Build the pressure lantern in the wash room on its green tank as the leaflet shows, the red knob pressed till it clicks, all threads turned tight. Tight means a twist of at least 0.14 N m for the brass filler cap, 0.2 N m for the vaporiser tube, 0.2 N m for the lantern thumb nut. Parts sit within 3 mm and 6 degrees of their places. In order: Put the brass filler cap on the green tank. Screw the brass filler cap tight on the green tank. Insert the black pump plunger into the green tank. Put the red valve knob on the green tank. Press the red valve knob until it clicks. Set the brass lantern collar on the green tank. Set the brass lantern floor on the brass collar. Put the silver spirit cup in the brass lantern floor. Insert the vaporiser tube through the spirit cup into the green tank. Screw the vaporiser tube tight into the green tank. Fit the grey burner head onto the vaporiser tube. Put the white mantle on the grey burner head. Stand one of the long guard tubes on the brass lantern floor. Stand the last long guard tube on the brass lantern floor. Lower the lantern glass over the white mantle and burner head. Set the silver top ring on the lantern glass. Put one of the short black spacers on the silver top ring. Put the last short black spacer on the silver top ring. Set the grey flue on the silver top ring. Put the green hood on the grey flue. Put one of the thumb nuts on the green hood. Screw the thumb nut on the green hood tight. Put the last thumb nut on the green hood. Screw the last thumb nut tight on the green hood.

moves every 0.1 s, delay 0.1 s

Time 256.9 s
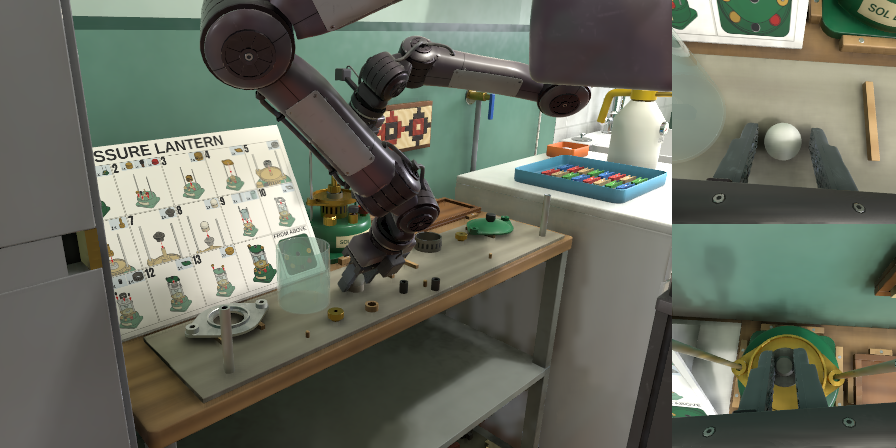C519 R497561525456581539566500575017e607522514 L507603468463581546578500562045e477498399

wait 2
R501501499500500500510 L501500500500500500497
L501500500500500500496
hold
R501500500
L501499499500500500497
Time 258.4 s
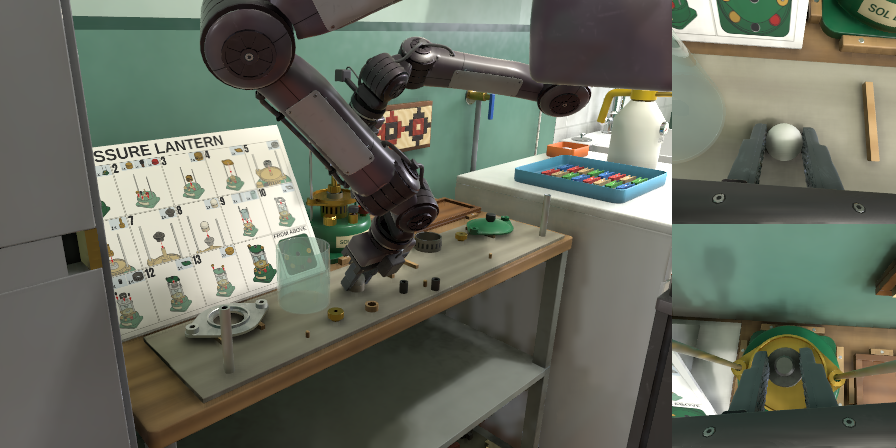C519 R497562525456581539566500575027e607522514 L507603468464581546578500562030e477498399

L501500500
hold
hold
hold
R505493497
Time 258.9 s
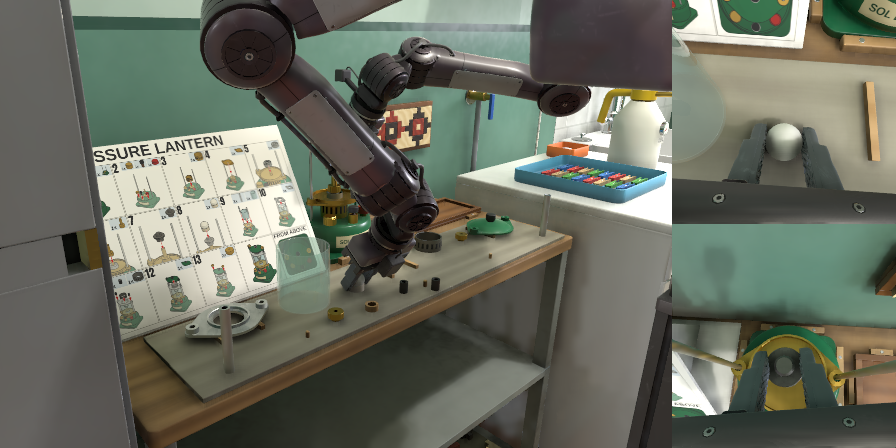C519 R497562525456581539566500575027e607522514 L507603468464581546578500562030e477498399

R510487493 L501498500
R519485492500501500500e509514488 L501491500
R530487494500502500500 L501483502
R544496499500503500500 L500474511
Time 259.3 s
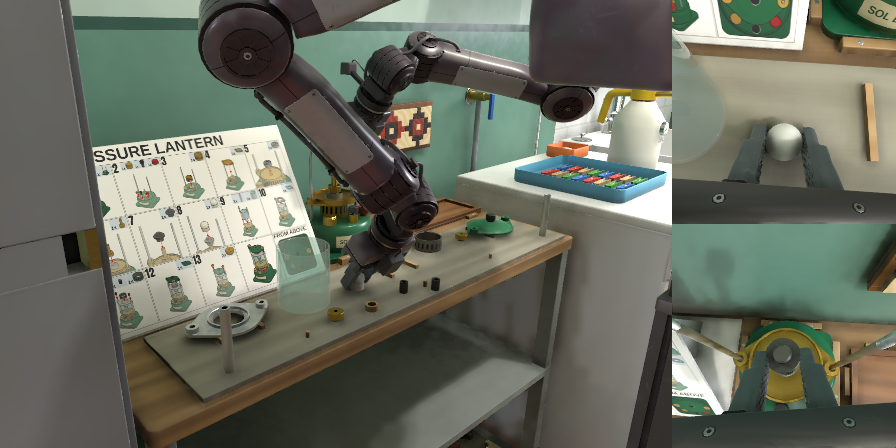C519 R501558523456581539566500575027e610526511 L507602468464581546578500562030e476498398

R556505504500505500500 L499467523
R561510507500505500500 L498464536
R562511507500505500500 L496462546
R562511507500505500500 L495461549
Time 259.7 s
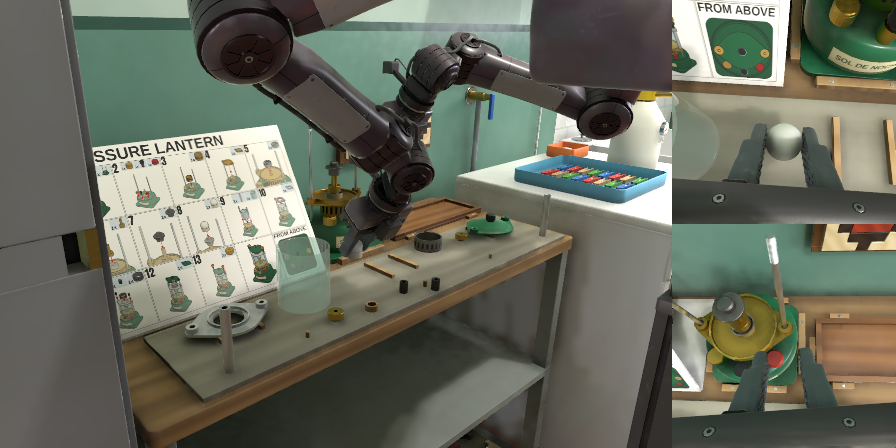C519 R524558524458581542571500571027e628532507 L506588478464581546578500562030e476497394

R562511507500505500500 L494461549
R562511506500505500500 L494460549e511512540
R561511505500505499500 L495460549e511504546
R561511505500504499500 L495462547
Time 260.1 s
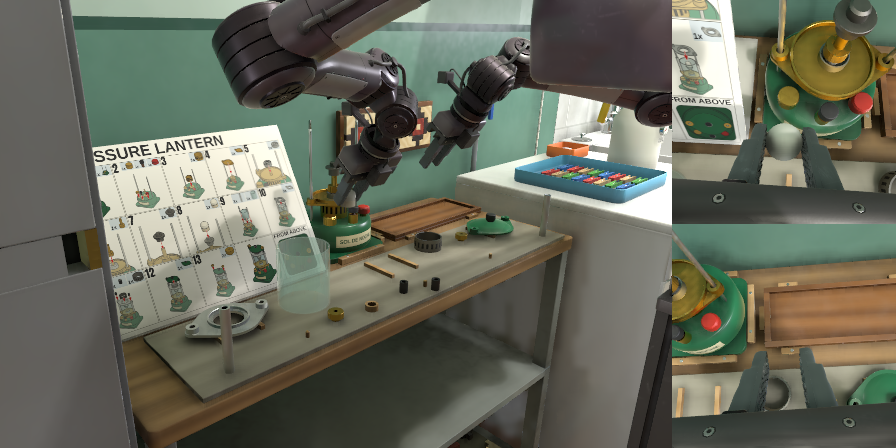C519 R551563527461580545576500565027e657525511 L503571500464581546578499562030e481505406

R560511505500504500500 L496466541
R561511505500505500500 L497475529
R561511505500505500500 L498484517
R560510505500505500500 L498492507
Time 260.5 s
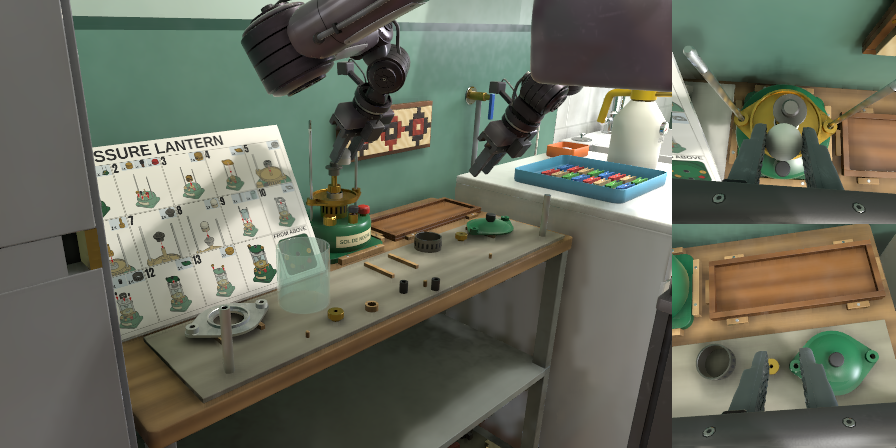C519 R578568529465581547580500560027e681495517 L502557519464581546578500562030e485503423

R559509505501505500500
R556508505501505500500
R551508505501504500500
R537506504501503500500
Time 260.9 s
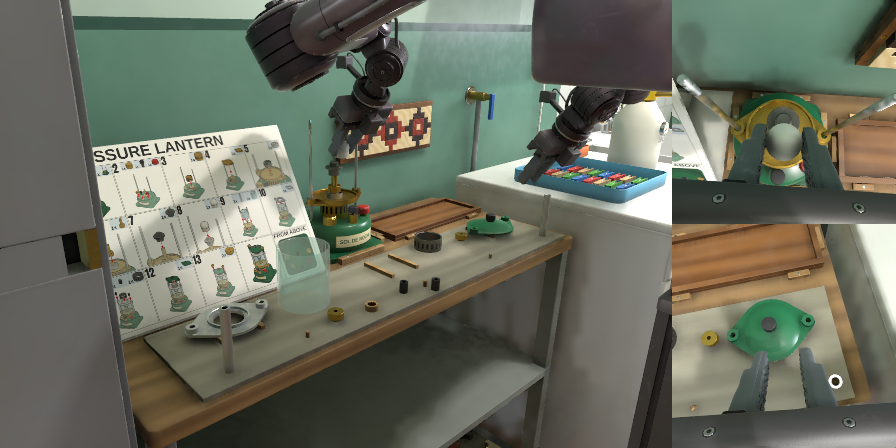C519 R604573531468581549584500554027e687468518 L501555521464581546578500562030e486502425

R522503502
R510501500500501500500
hold
hold
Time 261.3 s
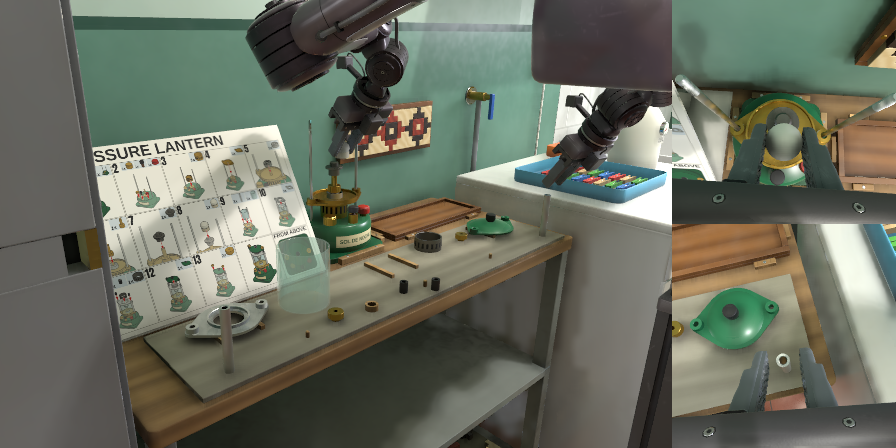C519 R615575533469581550586500552027e686461518 L501555521464581546578500562030e486502425

R500499499
hold
hold
R499500498 L500499498
R499500497 L499499497
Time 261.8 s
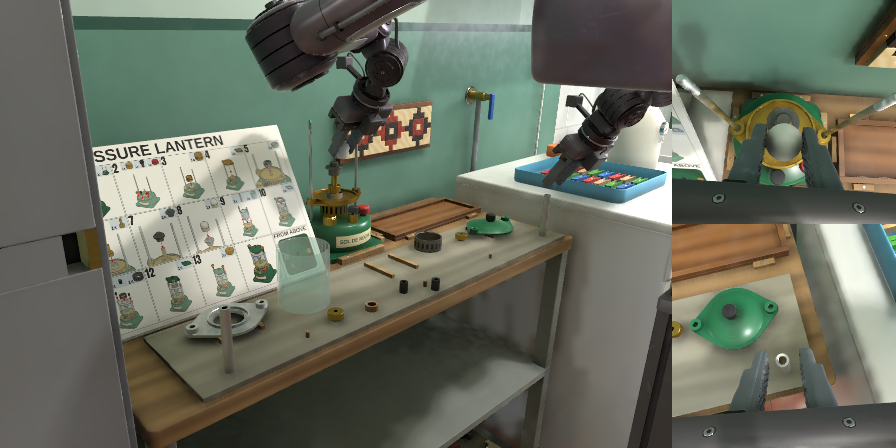C519 R615575533470581550586500552027e686461518 L501555521464581546578500562030e486502425

hold
hold
hold
R497505501 L497500504
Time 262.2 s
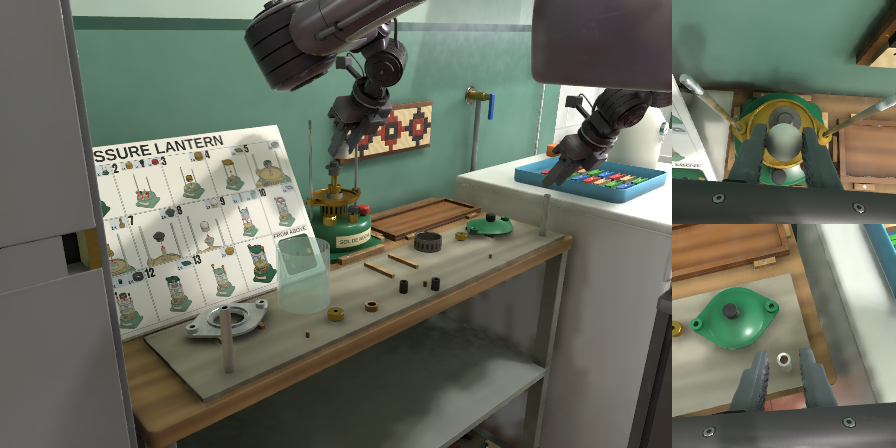C519 R615575533470581550586500552027e686461518 L501555520464581546578500562030e485502425

R495510504 L493501508
R496514504 L491502510
R498515501 L492502510
R499515499 L496502505
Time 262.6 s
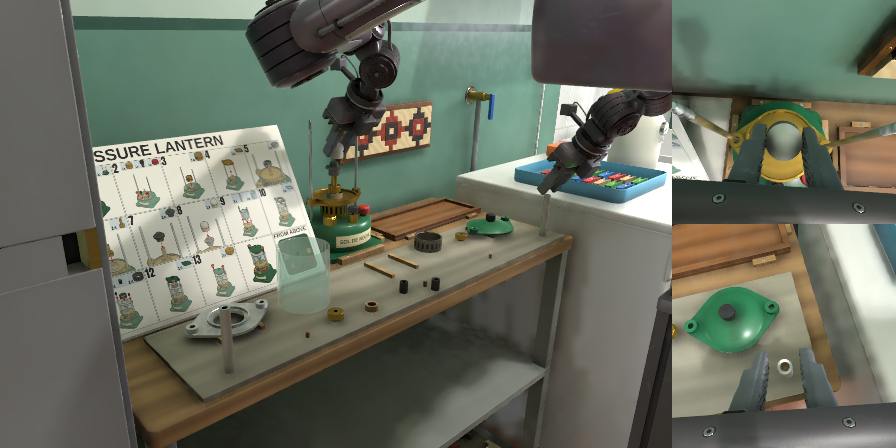C519 R614580534470581550586500551027e687467518 L498556525464581546578500562030e486502426

R500515498 L499503500
R501514498 L500505497
R501512498501500500497 L500506498
R500507498 L500507499
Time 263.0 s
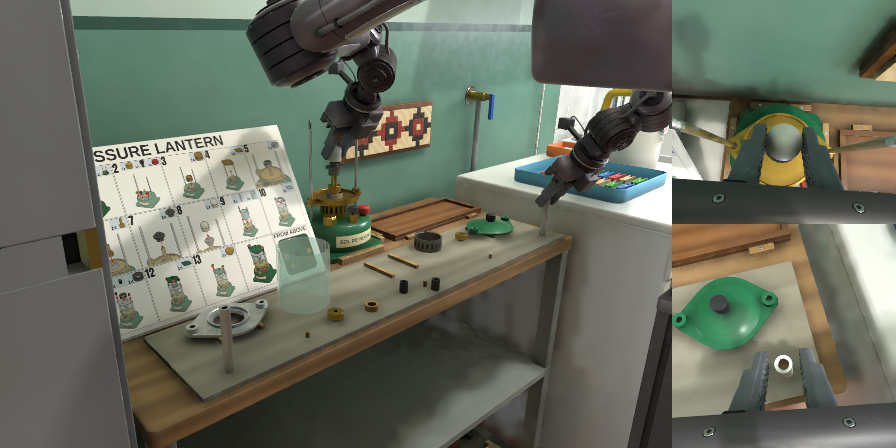C519 R614587534470581550586500552027e688474517 L498558526464581546578500562030e486501426

L500507499
R500499499500500500496 L500504498
hold
R500499499500500500497
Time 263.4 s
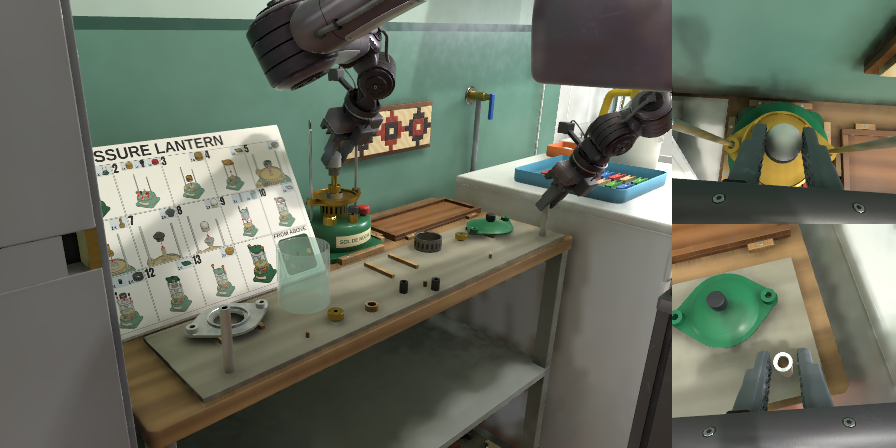C519 R614589534470581550586500552023e688477516 L497561526464581546578500562030e486502426

R500499498
R500499498500500500497
hold
R500499499500500500497
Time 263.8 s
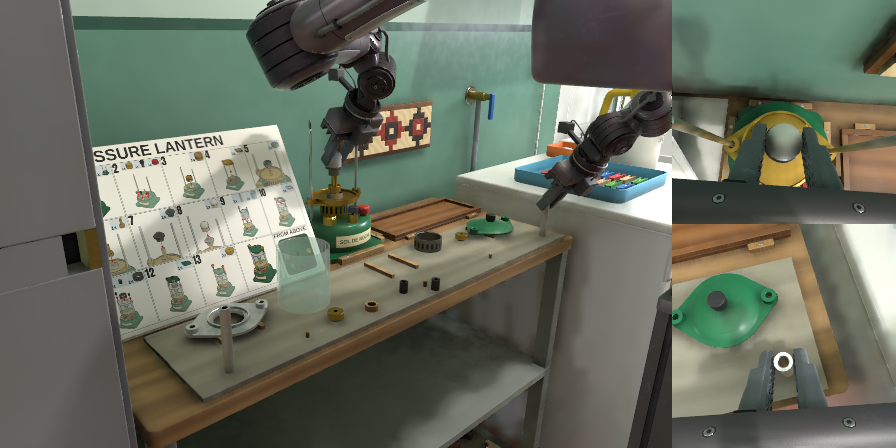C519 R614588534470581550586500552017e688477516 L498561526464581546578500562030e486502425

hold
R499499499500500500497
hold
R500499498
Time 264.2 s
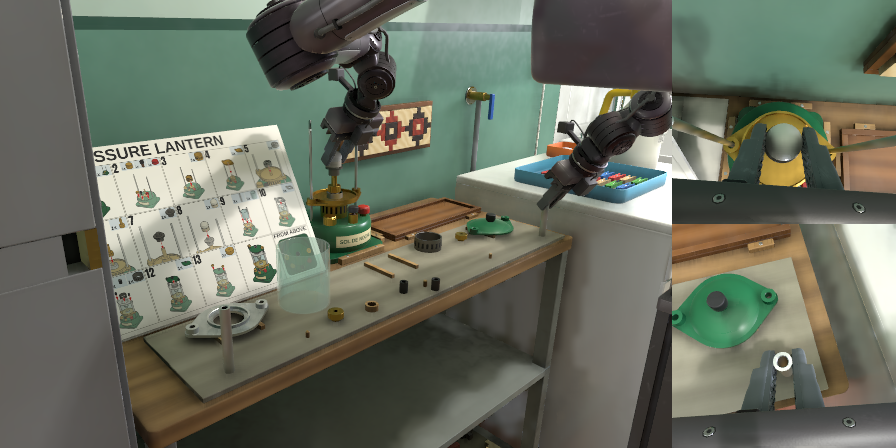C519 R614588534470581550586500552013e688476516 L498561526464581546578500562030e486502425

R500499498501500500496 L499499498500500500510
R500499498501500500509
L500499499
R500499499
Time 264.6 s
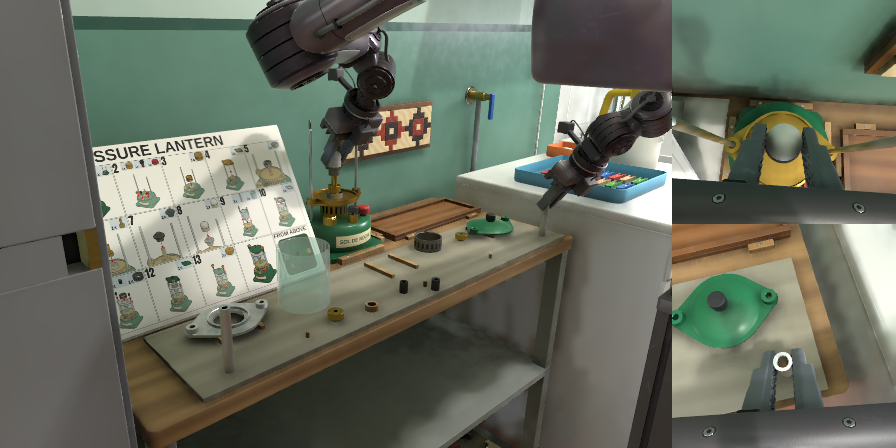C519 R614588534470581551586500552013e688477516 L497561525464581546578500562030e486502425

hold
hold
hold
hold
R500491499500500500505 L503493494
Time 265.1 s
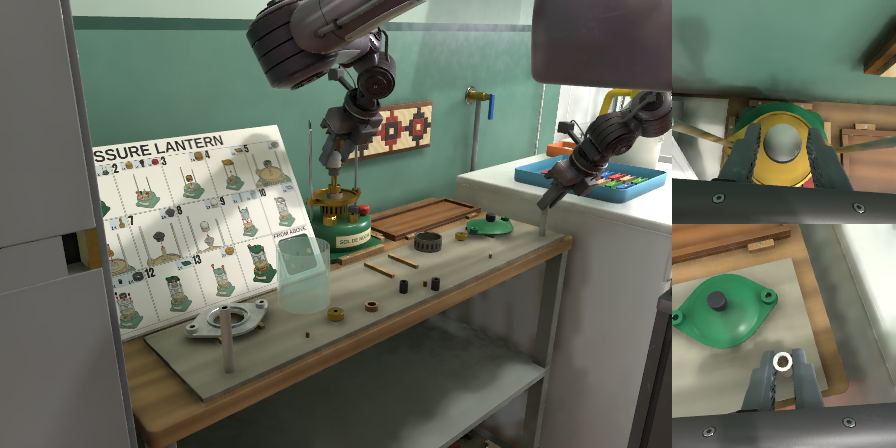C519 R614588534470581551586500552013e688477516 L497561526464581546578500562040e486502426

R500481499 L507485490
R499471498 L511478485
R495465498 L515475479500500500488e497494502
R480464497500497500500 L520484467500501500500e490485497
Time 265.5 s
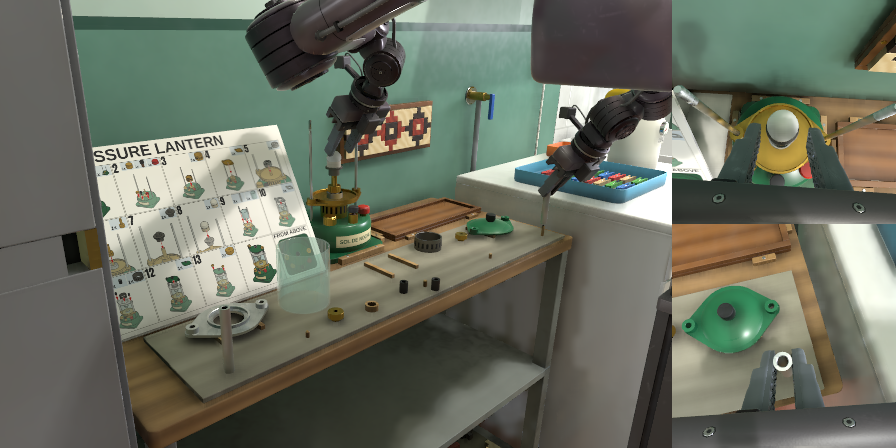C519 R613579534470581551586500552013e687469517 L501554521464581546578500562040e486502425

R464466495500494500500 L520495456500503500500e485479488
R457468494500493500500 L506504450500503500500e480483470
R455469494500492500500 L490509449499503500500e481491454
R456471495500492500500 L483511451499503500500e484494444
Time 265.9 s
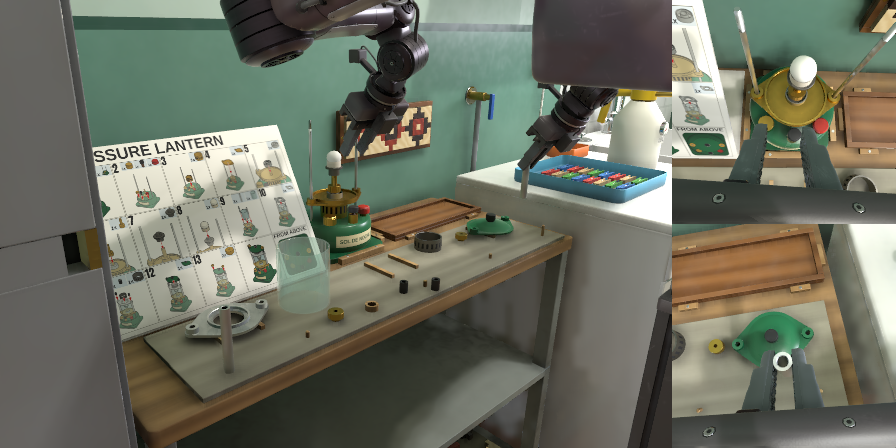C519 R598564533465581548581500559013e686463518 L506552502465581548581500559028e479495418

R460473495499493500500 L482510455500503499500
R463474496499494500500 L483509458500503499500
R462474496500494499500e468564515 L483510456500503500500
R460473496500493499500e451563519 L481510455500503500500
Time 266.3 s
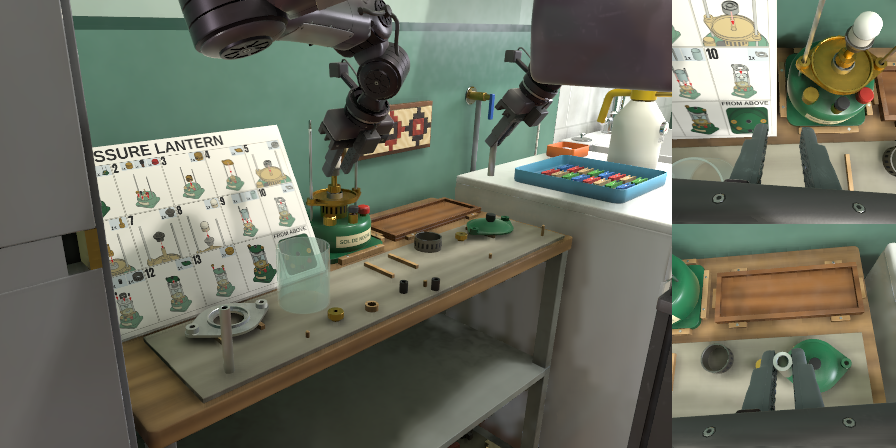C519 R579552532460581543574501567013e683480520 L498557483468581549583500555028e474491391

R462474496501493499500e443549520 L482509457500503500500
R469480496501495499500e450523520 L485507465
R475484497500496499500e462493523 L488505473500501500500
R479485498500496499500e471476524 L490504476500502500500
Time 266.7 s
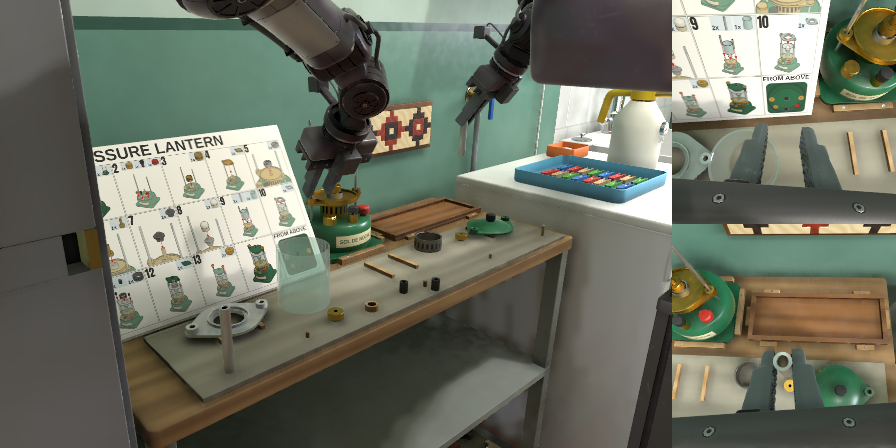C519 R563541530456580540568500573013e662499528 L490561466469581550585500553028e477482365

R480485498500496500500e473474519 L491504476
R474481497500495500500e469472518 L489506469501502500500
R464474496500494500500e460470517 L485509460500503500500
R457469496500493500500e456469513 L481510453500503500500
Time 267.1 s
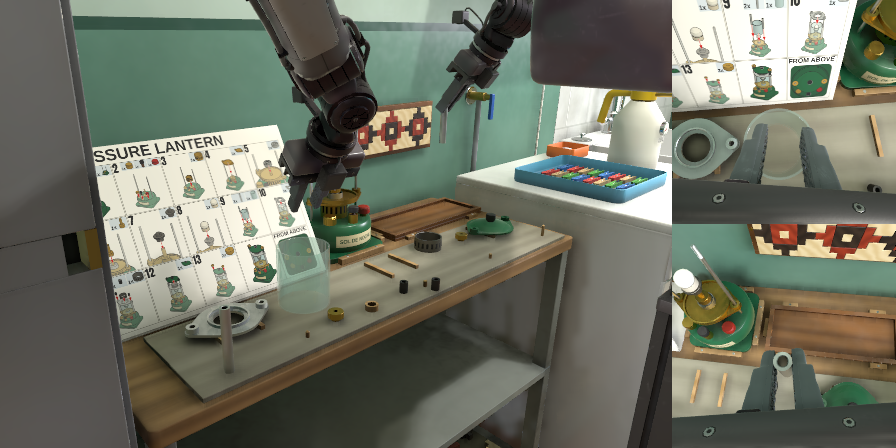C519 R551534530454581537562500578013e649488538 L485564453471581551587500550028e484474352

R451466495500492500500e457462511 L478512448500503500500
R448465495500491501500e459455506 L476512444500504500500
R446465497500490501500e460453500 L476512443501504500500
R446470502500490501500e465457495 L478512443500503501500
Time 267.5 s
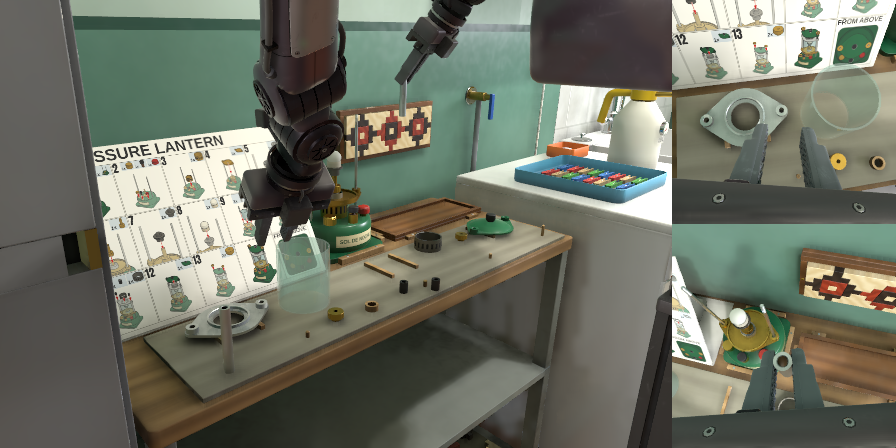C519 R528519528450581531552500585013e629471542 L474569430474581552589500545028e495461339

R450487512500490501500e471477494 L479511447500503501500
R457503520500490501500 L481510453500503500500
R472510520500493501500 L487507467500502500500
R487510514500496501500 L493504480500501500500
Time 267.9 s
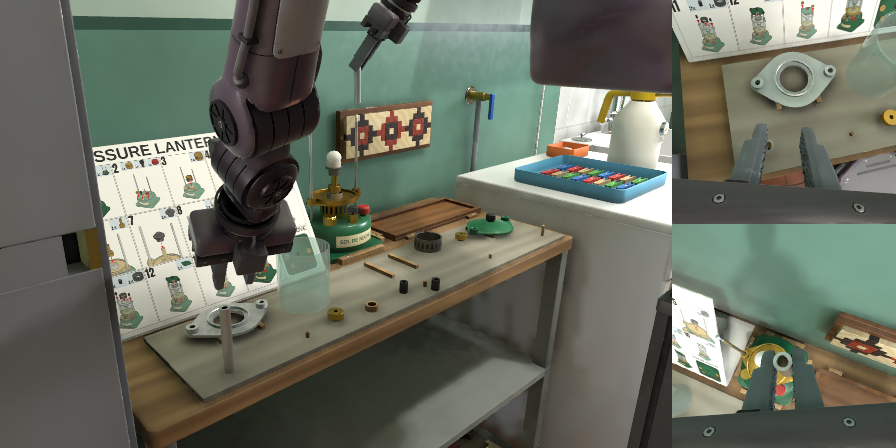C519 R507516533446581523539500592013e616460540 L465574407476581554591500541028e501453335

R497507506 L498501491500501500500
hold
R503499500
R502499500
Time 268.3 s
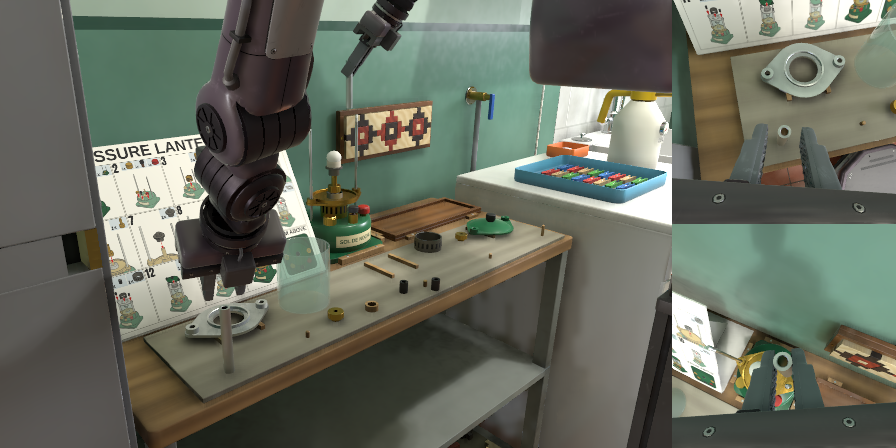C519 R505518536445581522537500593013e615462540 L463575404477581554592500540028e502452335

L501500500
hold
hold
R503499501
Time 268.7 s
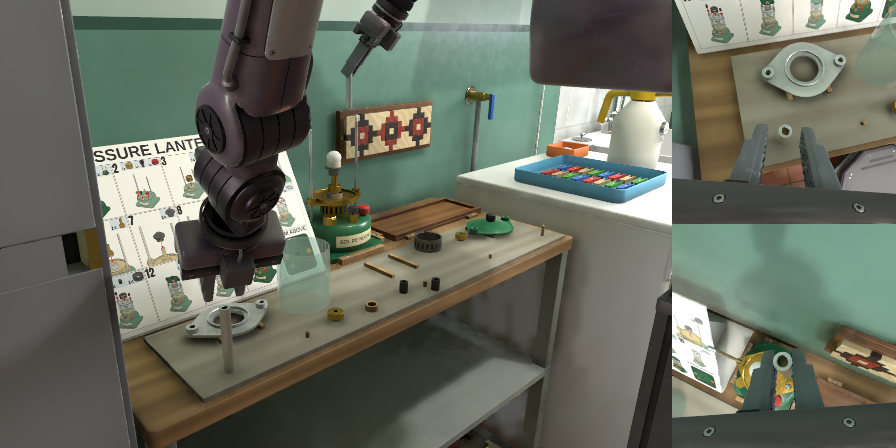C519 R505518536445581522537500593013e615462540 L463575404477581554592500540028e502452335

hold
hold
hold
R505501497 L500502504
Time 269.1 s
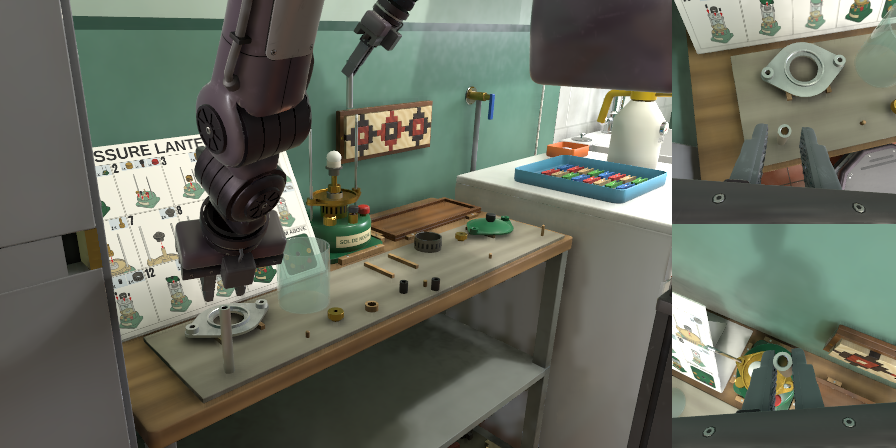C519 R505518536445581522537500593013e615462540 L463575404477581554592500540028e502452335

R509502495 L499506508
R510502494 L499510508
R509502495500500501500 L499512506
R506503497 L500512503
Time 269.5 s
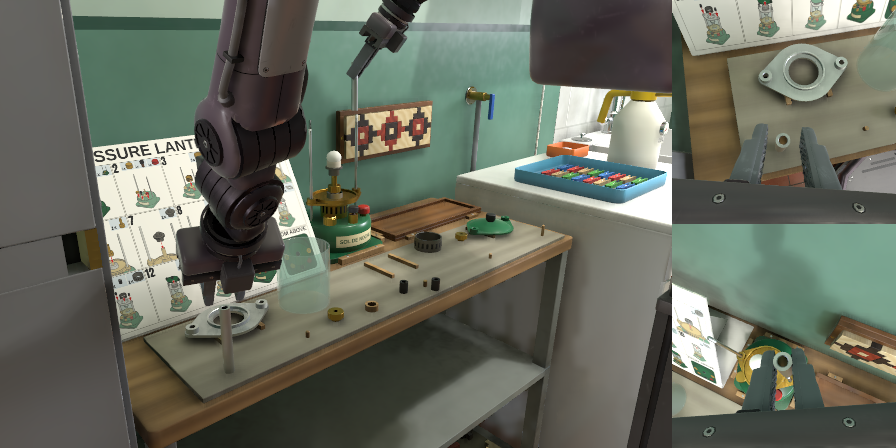C519 R508519534445581522537500593013e617462541 L462579407477581554592500540028e499455337

R503504499 L501512501
R502506500 L501513500
R502509500 L502513500
R502516500 L502511499
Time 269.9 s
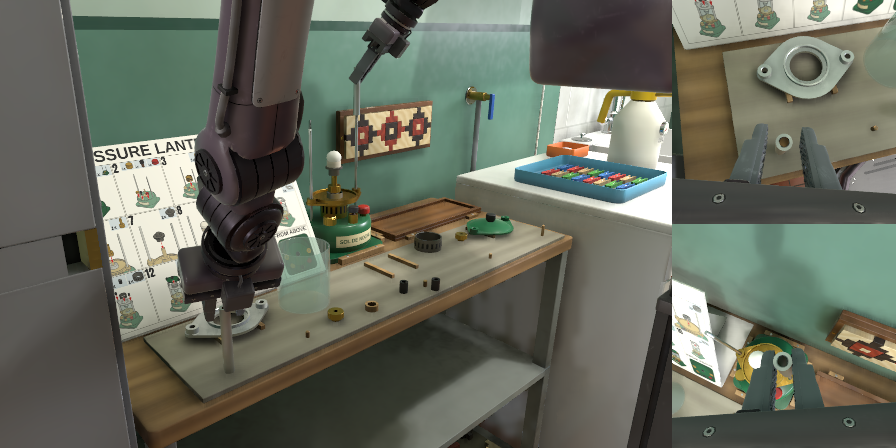C519 R509522534445580522537500593013e618464541 L462585407477581554592500540028e495460339

R502524499 L501508500500500500481
R502531500 L501504500
R501535500 L502501500
R502536500
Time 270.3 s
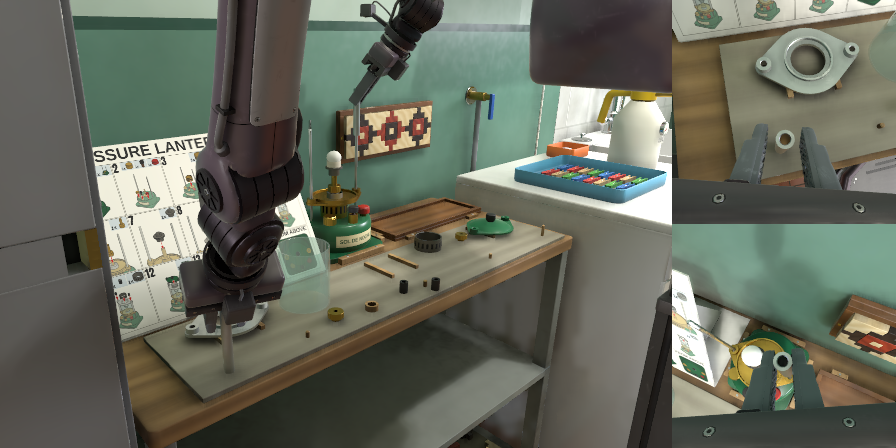C519 R509534534445580522537500593013e618469541 L462588407477581554592500540027e493463341

R502535499
R502535500
R501535499e496513498
R502531499
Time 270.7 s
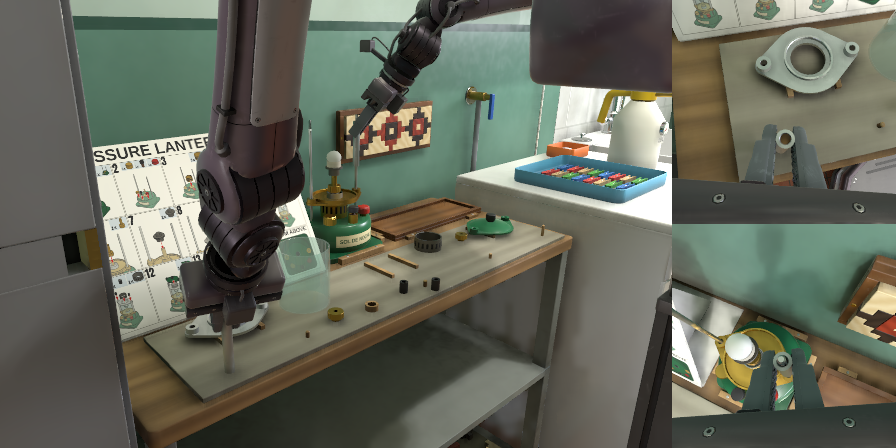C519 R509548534445581522537500593013e618477541 L462588407477581554592500540013e493463341

R502525500
R502517500
R502510500 L501499500
R501504500
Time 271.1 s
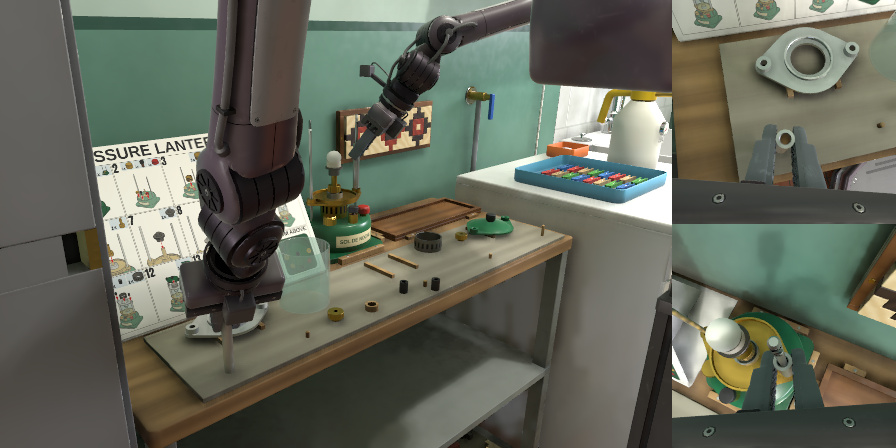C519 R509560534445580522537500593013e617481540 L462588407477581554592500540012e493463341

hold
hold
hold
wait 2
L501499501
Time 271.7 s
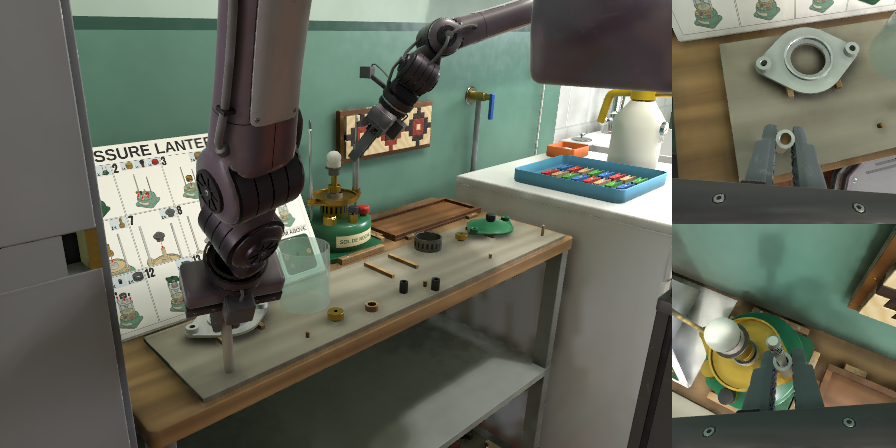C519 R509561534445580522537500593013e617482540 L462588407477581554592500540012e493463341

hold
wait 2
R502501500500500500510 L502491501
L502482501
L502472501
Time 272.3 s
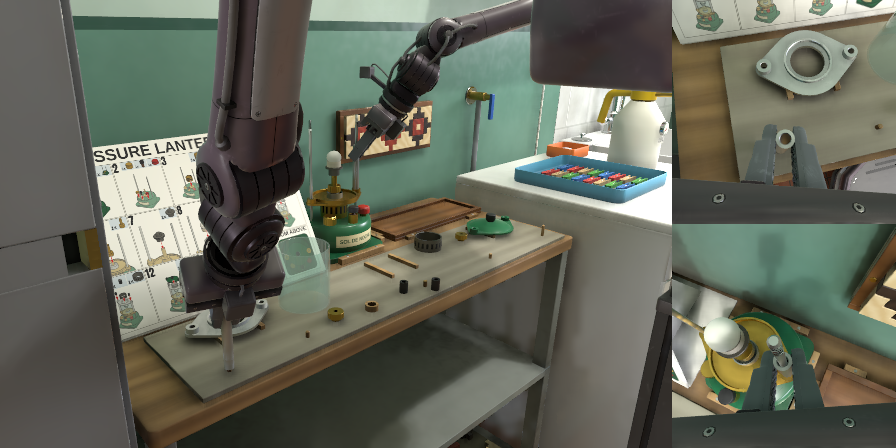C519 R509561534445580522537500593013e617482540 L462586408477581554592500540012e494462340

L503466504e519480487
L507466517e516486490
R502497499 L513469530e509493495
R506492497 L518470541500499500500e503498497
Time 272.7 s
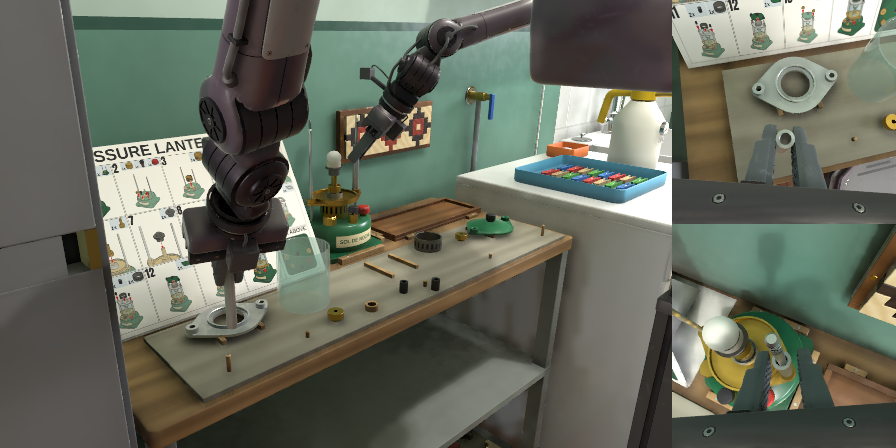C519 R509561534445580522537500593023e617482540 L464574411477581554592500540012e501454336

R511485496 L519469547e497505501
R517478494 L521469550500499500500e491510504
R521472490 L522469550e486517508
R527468481499503498500 L521469550500499500500
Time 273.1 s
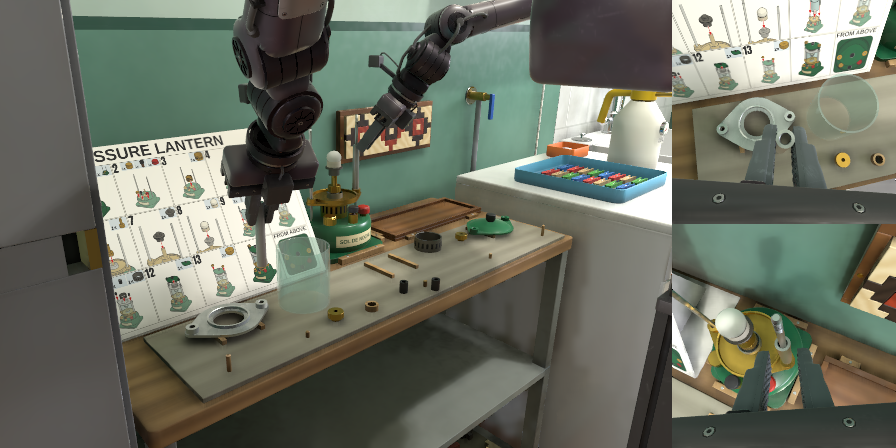C519 R513555532445580522537500593023e621479541 L472560431476581554591500541012e500455336

R533470474498505496500 L520469549
R545486483498507495500 L520469549500499500500
R557504496497508495500 L521469549500498500500
R563515507497507495500 L522469550
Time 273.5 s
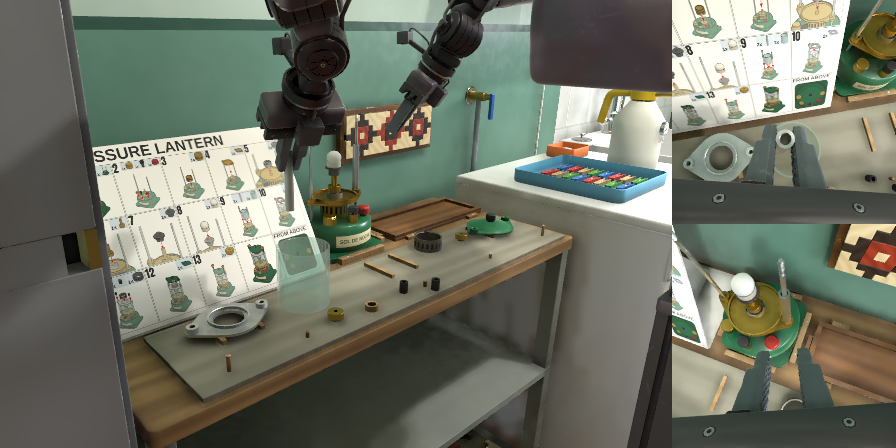C519 R528544524450583524543500590023e628474542 L480547453475581553591500542012e489466344

R565521512497507495500e552501494 L522469551
R564522512497507495500e553500489 L521470550499498500500e468520579
R561521511498506496500e554500484 L521470549e477504584
R558521510498506496500 L519470550e486484581
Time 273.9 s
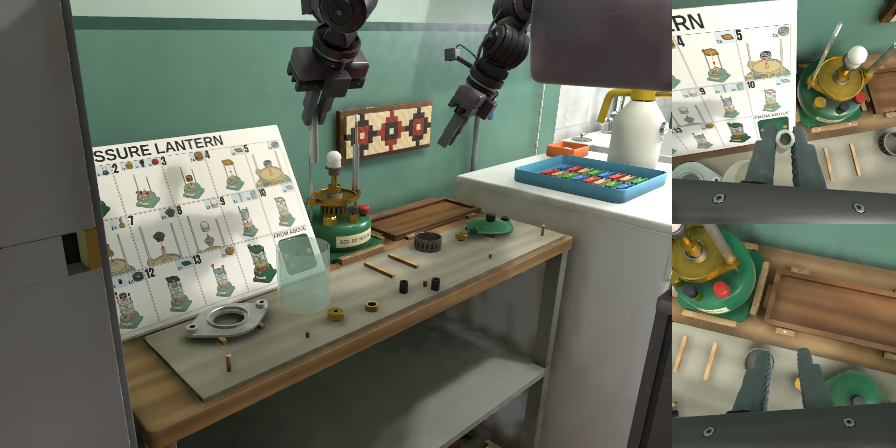C519 R559554529459588525554501584023e652474539 L490531479474581553589499545012e474478373

R553518509498506496500 L516472550500499500500e494466570
R539513506498504497500 L505476552e501459558
R524508503499502498500 L492481554500499501500e507460545
R510504501500501499500 L479488550501499500500e509471535
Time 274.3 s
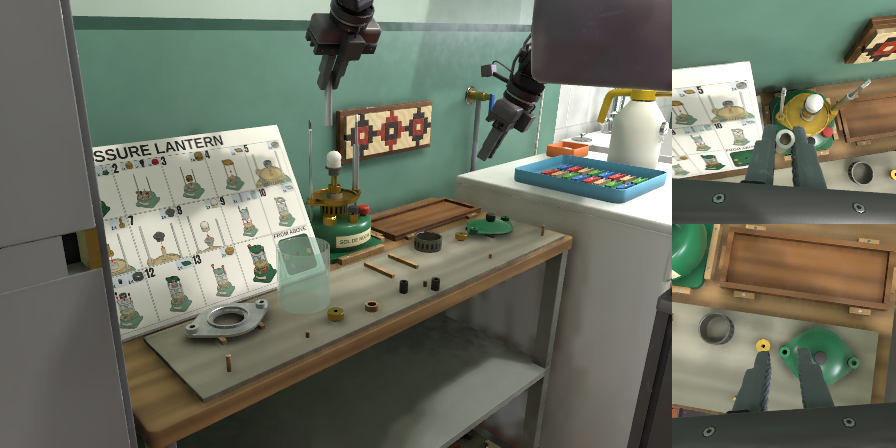C519 R579561533466590526560500580023e672474530 L495520502473581552589500546012e471466404

R502501499 L472494543501499500500e507488524
L477498529e505498517
L486500516501500500500
L494498506
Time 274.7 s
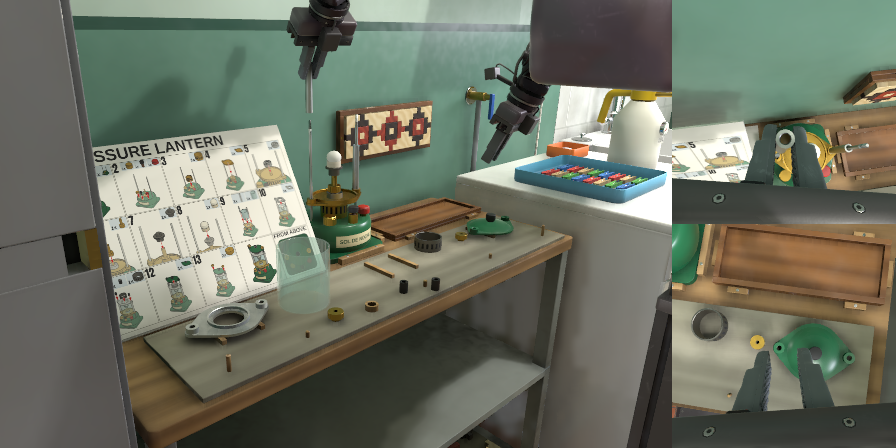C519 R580562533466591526560500580023e674474528 L486518519472581551588501547012e474458416

L499498500
hold
hold
hold
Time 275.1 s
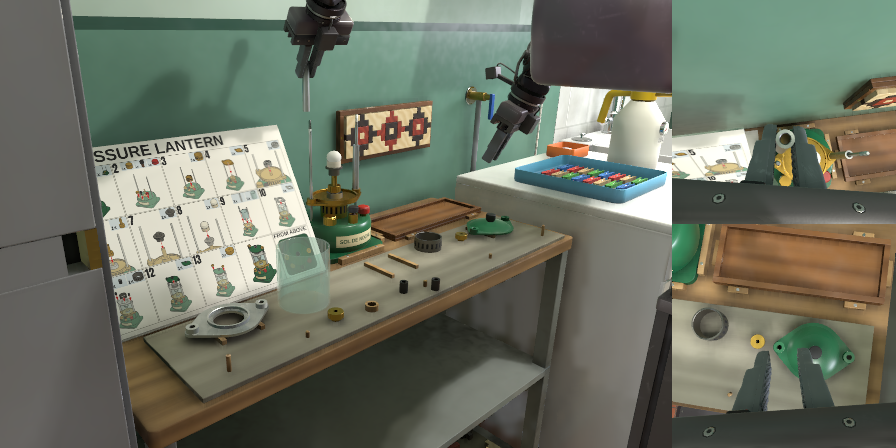C519 R580562533466590526560500580023e675474528 L484517520472581552588500547012e474458417

hold
R499499498 L500500497
L499500496
hold
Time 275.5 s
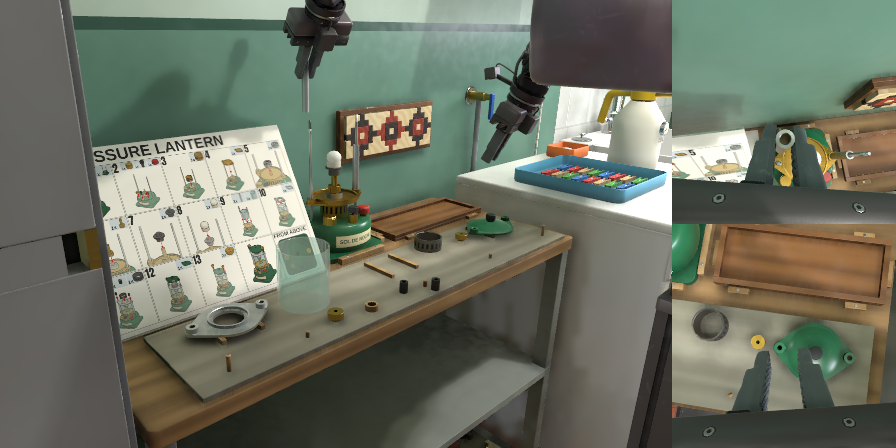C519 R580562533466591526560500580023e674474528 L484518520472581552588500547012e474458416

hold
hold
R500499499 L503501495
L505502491
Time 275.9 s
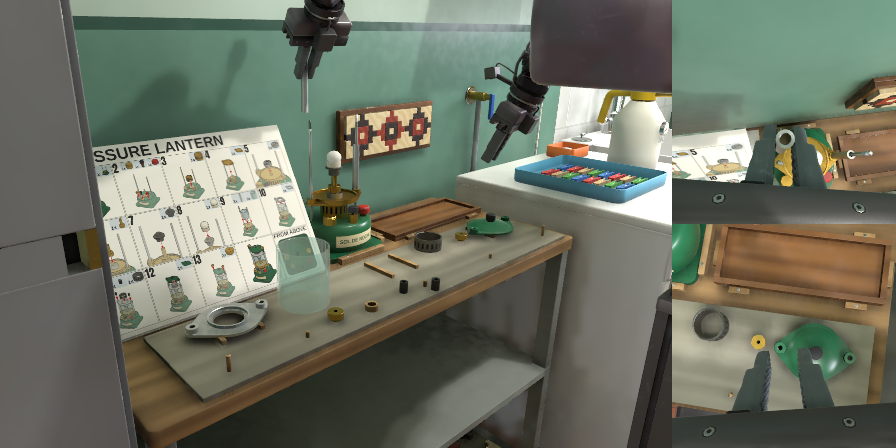C519 R580562533466591526560500580023e674474529 L484518520472581552588500547012e474458416

L506502490
L505502490500499499500
L503503493
L501504497
